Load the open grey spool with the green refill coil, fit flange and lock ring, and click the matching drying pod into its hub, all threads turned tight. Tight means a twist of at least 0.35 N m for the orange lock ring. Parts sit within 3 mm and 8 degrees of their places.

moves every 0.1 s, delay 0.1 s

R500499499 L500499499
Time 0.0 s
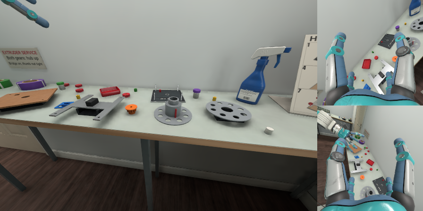C528 R510441301419517556558540571126t500427623i572500623m500572623r428500623e613472264 L441468325549534580587484453126t500573623i573500623m500427623r427500623e353462247 E514528

R500496499e498504502 L500496499
R500489499e492503505 L500489499e500489499
R499481499e488499507 L499481500e500483499
R500475499e487494507 L499475500e500481501
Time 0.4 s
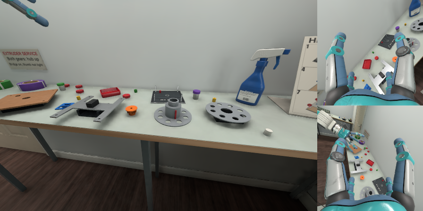C528 R510441301419517556558540571126t500427623i572500623m500572623r428500623e611474265 L441467325549534580587484453126t500573623i573500623m500427623r427500623e353462247 E514528

R500475499e489490506 L500474499e500480501
R500479499e491490504 L500478499e500482501
R500479500e491490504 L500479499e500482500
R499481500e492492503 L500482499e500483500
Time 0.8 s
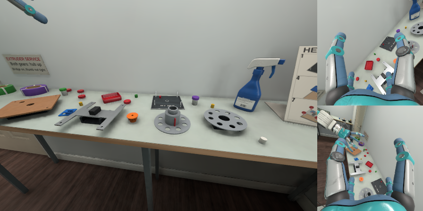C528 R510440301419517556558540571126t500427623i572500623m500572623r428500623e607480268 L441466325549534580587484453126t500573623i573500623m500427623r427500623e353463247 E514528

R499487499e492496502 L500487499e499483499
Re494502501
hold
hold
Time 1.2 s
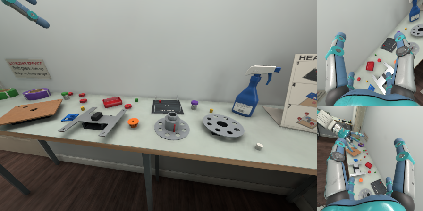C528 R510442301419517556558540571126t500427623i572500623m500572623r428500623e603484269 L441468325549534580587484453126t500573623i573500623m500427623r427500623e353463247 E514528

hold
hold
E503500
E521501
E551503
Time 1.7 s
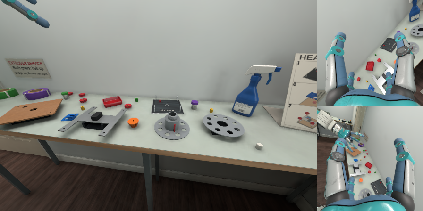C528 R510441301419517557558540571126t500427623i572500623m500572623r428500623e603484269 L441468325549534580587484453126t500573623i573500623m500427623r427500623e353463247 E514528

E584505
E608506
E616507
E607506
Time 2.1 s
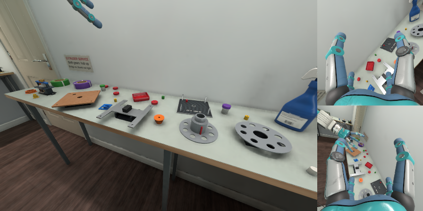C529 R531441295439517578576540551126t500427623i572500623m500572623r428500623e611484237 L473467338571534562569484430126t500573623i573500623m500427623r427500623e365462290 E531529

E580505
E546503
hold
hold
